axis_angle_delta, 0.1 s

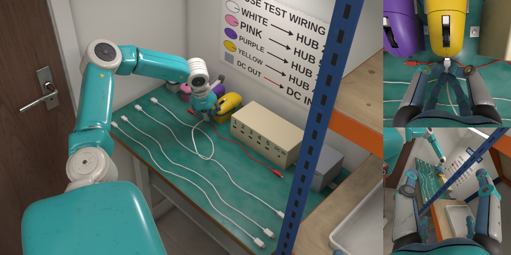R 337 -195 380, 20 97 -15, 97 -21 -9, 126, tips 0 -73 123, 72 0 123, 0 72 123, -72 0 123. L 474 582 55, 25 13 -96, 89 -41 18, 5, tips 0 12 122, 14 0 123, 0 -7 122, -7 0 122. Base. Camera 31 -413 1011, 26 68 -68, 93 -37 0

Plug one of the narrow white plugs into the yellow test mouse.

right position: 0.1 0.0 0.0; rotation: -0.50 0.87 0.02 0.2
left position: -0.2 -0.2 0.1; rotation: 0.20 -0.98 -0.07 0.6; gripper: 0.0; thumb: 0.0 -3.4 -3.2; index: -4.3 0.0 -5.0; middle: 0.0 4.1 -5.3; ring: 4.1 0.0 -5.3
base: 0.0 0.0 0.0
